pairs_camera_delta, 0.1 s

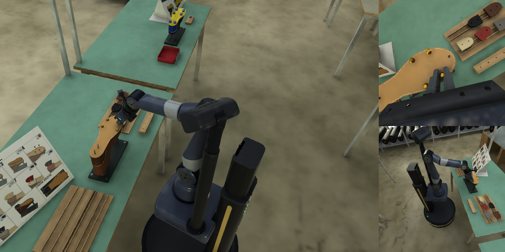R -330 -24 1548, -49 40 78, 51 -60 62, 11. Base. Camera 1318, 8 -69 -72

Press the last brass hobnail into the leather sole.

position x=+0 y=+0 z=-1 rotation rx=-0.2 ry=+0.2 rz=-0.2 grip=-11 | base forward=+0 left=+0 turn_left=+0.0
